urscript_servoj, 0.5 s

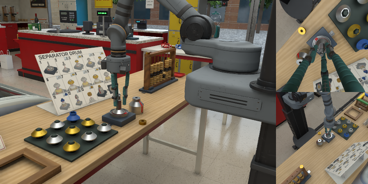R joints 18 -27 41 122 -5 20 3, 521 -1 889, -1 0 -100, -2 100 0, 33. Torso joints 827. Base. Camera -108 802 1263, 52 -79 -31, -83 -56 2
servoj([0.3208, -0.4727, 0.7193, 2.1280, -0.0840, 0.3464, 0.0440])
rq_move(190)
set_torso([0.827])
set_base([0.000, 0.000, 0.0000])

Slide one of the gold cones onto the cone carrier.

servoj([0.2653, -0.4610, 0.5795, 2.0872, -0.1399, 0.5549, 0.0610])
rq_move(118)
